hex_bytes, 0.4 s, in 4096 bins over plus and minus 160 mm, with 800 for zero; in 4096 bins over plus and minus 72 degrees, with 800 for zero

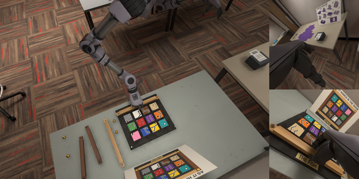R -15 987 431, 0 100 0, 40 0 -92, 19, tips 15 29 124, 22 63 125, 5 63 125, -12 42 56, -28 40 51. L 530 720 1016, 0 100 0, -98 0 21, 96, tips 15 12 123, 26 -105 124, 5 -106 125, -16 -106 122, -40 -102 103. Base. Camera 1031, -4 87 49, 100 5 0

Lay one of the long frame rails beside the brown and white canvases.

804803859800800800F0B7E46F785180D89382980087E82F7FE7F5800800800800800800800800800800000800800800800800800800800800800800800800800800800800800
